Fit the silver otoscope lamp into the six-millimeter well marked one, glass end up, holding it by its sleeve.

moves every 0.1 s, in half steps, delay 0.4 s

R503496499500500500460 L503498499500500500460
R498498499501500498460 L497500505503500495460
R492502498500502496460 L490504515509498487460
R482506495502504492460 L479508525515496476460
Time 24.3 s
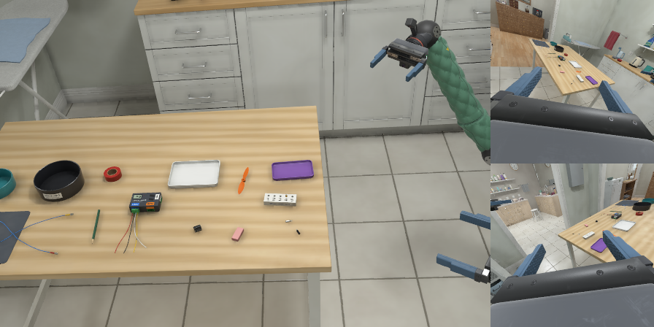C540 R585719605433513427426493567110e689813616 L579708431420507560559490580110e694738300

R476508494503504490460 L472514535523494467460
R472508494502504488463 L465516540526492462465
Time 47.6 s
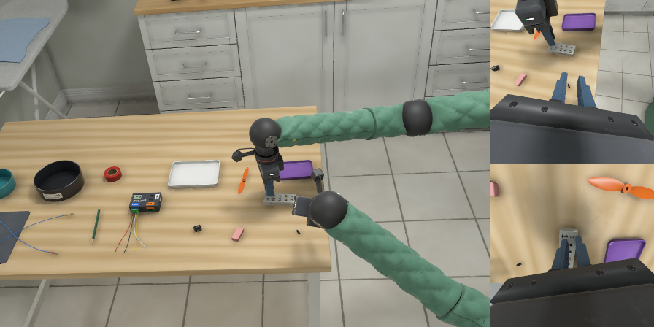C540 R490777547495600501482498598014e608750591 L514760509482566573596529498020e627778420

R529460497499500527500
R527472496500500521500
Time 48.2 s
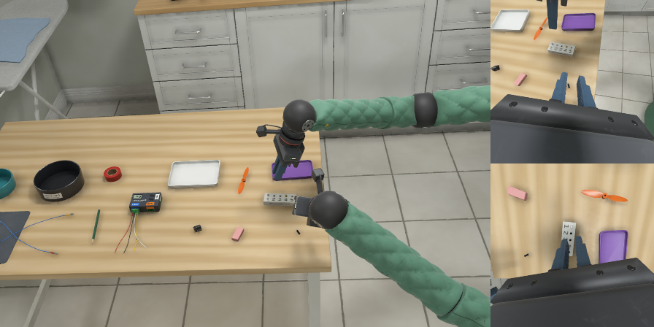C540 R497762547463593501483492598014e618756607 L515760509482566573596529498020e627778419

hold
L503496499
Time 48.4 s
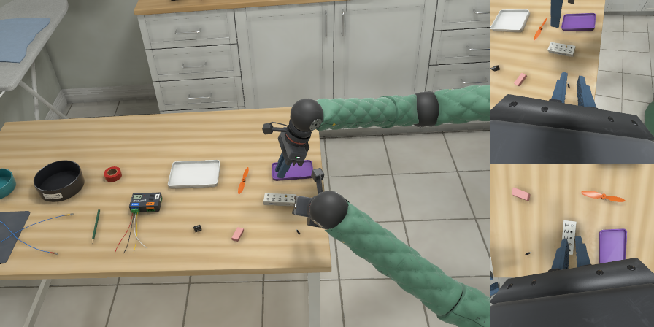C540 R498761547461592501484492598014e620757608 L515760509482566573596529498020e627778420

hold
R503496499
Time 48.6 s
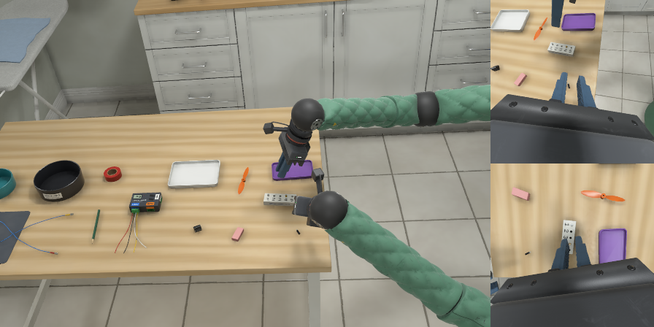C540 R498761547461592501484492598014e620757608 L514760509482566573596529498020e627778419

hold
hold
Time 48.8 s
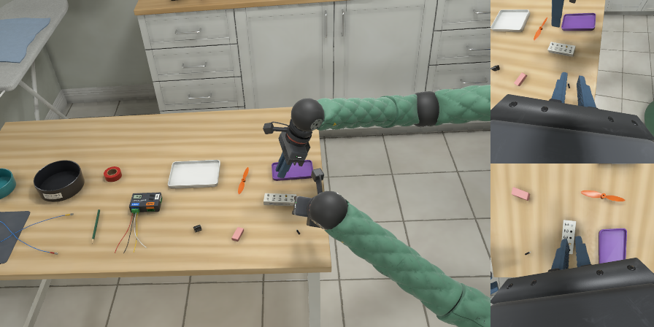C540 R498761547461592501483492598014e620757608 L515759509482566573596529498020e627778419

hold
hold
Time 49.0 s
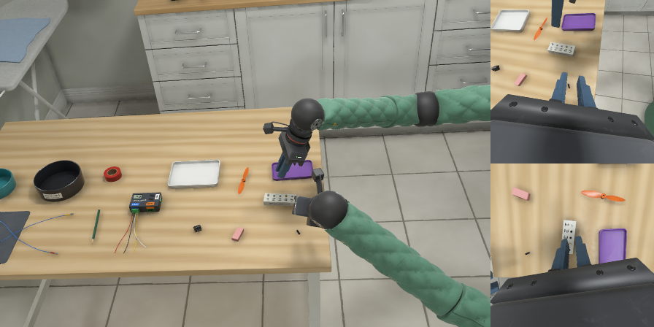C540 R498761547461592501483492598014e620757608 L515759509482566573596529498020e627778419

hold
hold
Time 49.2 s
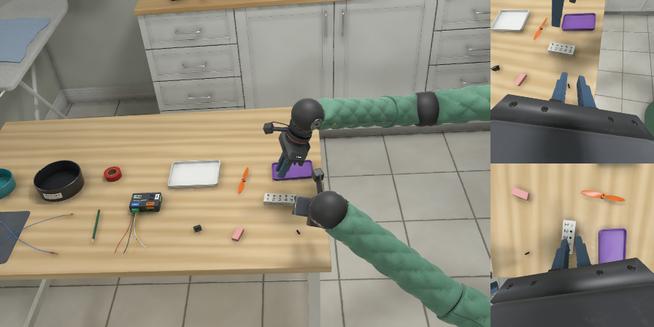C540 R498761547461592501483492598014e620757608 L515760509482566573596529498020e627778419

hold
hold
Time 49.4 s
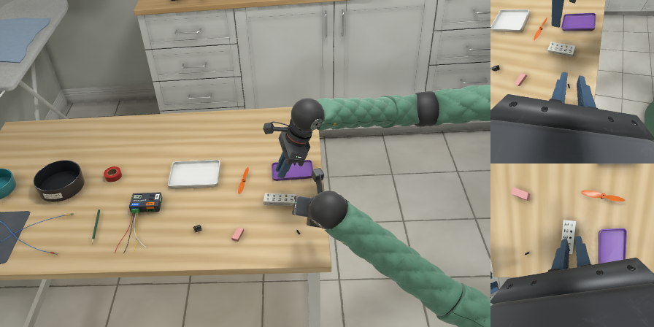C540 R498761547461592501483492598014e620757608 L515760509482566573596529498020e627778419

done
